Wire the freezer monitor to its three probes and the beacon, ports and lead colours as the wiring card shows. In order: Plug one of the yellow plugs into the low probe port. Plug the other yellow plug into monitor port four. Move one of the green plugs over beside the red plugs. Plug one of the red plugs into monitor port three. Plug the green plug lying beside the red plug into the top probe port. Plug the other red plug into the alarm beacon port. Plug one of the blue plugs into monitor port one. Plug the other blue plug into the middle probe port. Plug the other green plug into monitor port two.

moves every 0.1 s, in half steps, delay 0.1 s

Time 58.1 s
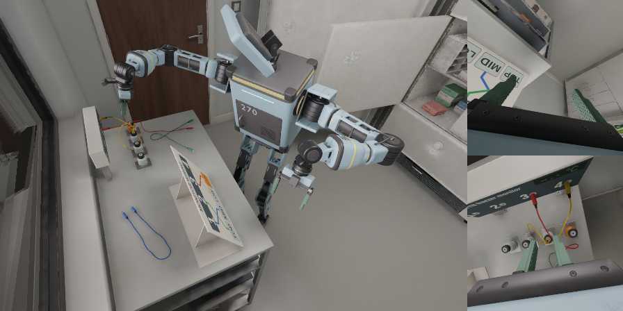C547 R375709515480597485460506592032e420669590 L562712390476591465583500444110e650669421

R613500572510506463500
R613504572510506461500
R613504572512506461500
R613502570512506463500
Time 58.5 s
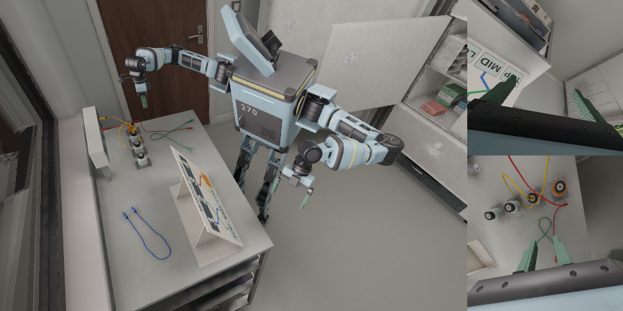C547 R399709531506600492467509594032e425674602 L562712390476591465583500444110e650669421

R613504570512506463500e535532548 Le498500500
R607514569514506462500e538534544
R600530564514506462500e540528544
R590550558516506464500e544506545
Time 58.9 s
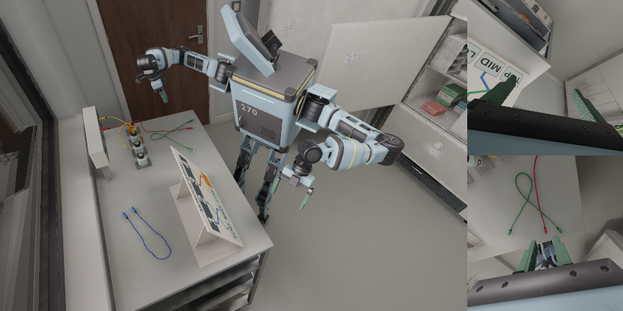C547 R420710544528596499473509596032e433680613 L562712390476591465583500444110e650669421

R581570553516506464500e540484541
R574584548515506466500e535480536
R566588542515506468500e525490524
R553584534512504474500e512496512
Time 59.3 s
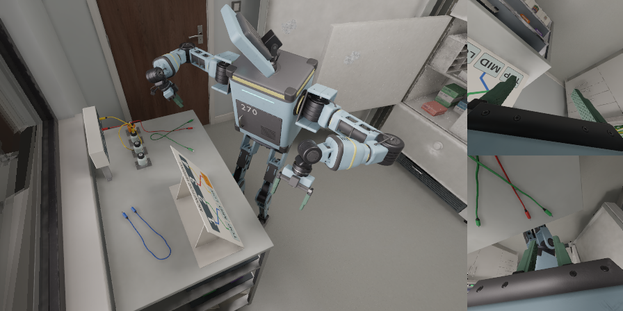C547 R440727557555583508480504598032e442679622 L562712390476591465583500444110e650669421

R539580526509502481500
R524560516506502489500
R511542508
R502524502
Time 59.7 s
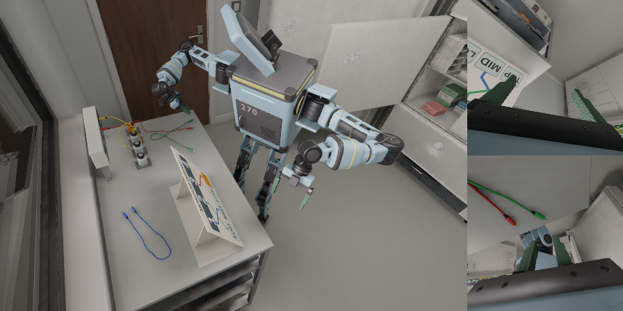C547 R448742562566574513482500598032e443678623 L562712390476591465583500444110e650668421

R500510500
hold
hold
hold
R500496500500492500500
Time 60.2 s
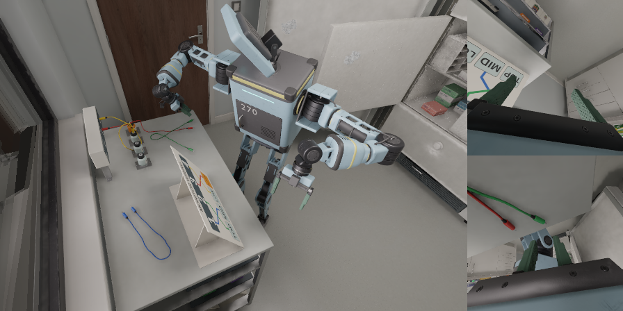C547 R448744562566574513482500598032e442678622 L562712390476591465583500444110e650668421

R500492498498480502500
R502484498498466502500
R502480498500454502500
R502482498502446500500
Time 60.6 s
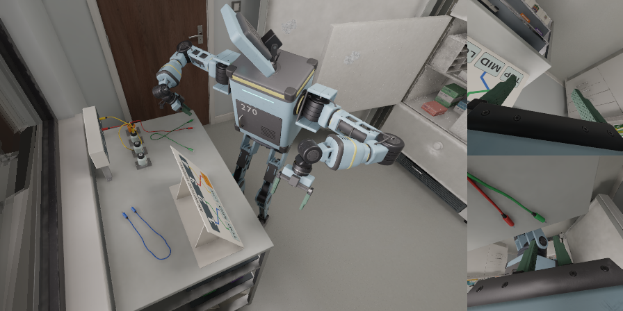C547 R448742562563575521468501595032e440678620 L562712390476591465583500444110e650668421

R503488496502444498500
R501500496500456498500
R500514498500470498500
R502522502500484498500
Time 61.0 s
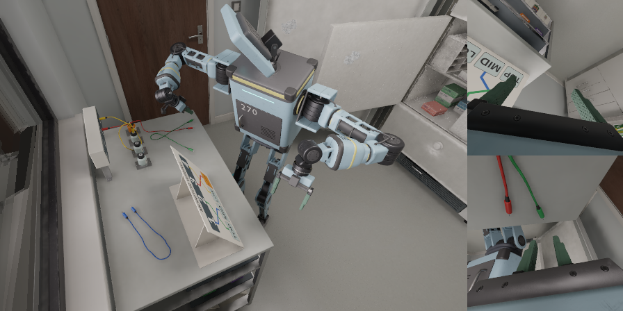C547 R448740561550575543435500576032e432677611 L562712389476591465583500444110e650668421

R502522502500494500500
R500514500
hold
hold
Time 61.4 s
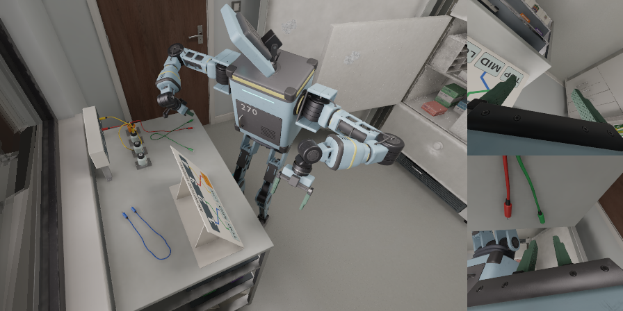C547 R448744562547574547429500570032e430677608 L562712390476591465583500444110e650668421

R500500500
R500504500
R500522500500504500500
R498542500500506500500
R498552502500504500500
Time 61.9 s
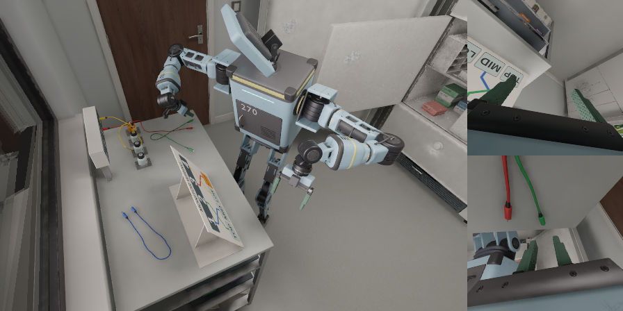C547 R448746562548574547430500571032e429677608 L562712390476591465583500444110e650668421

R498552502500504500500
R500542500
R500528500
R500512500
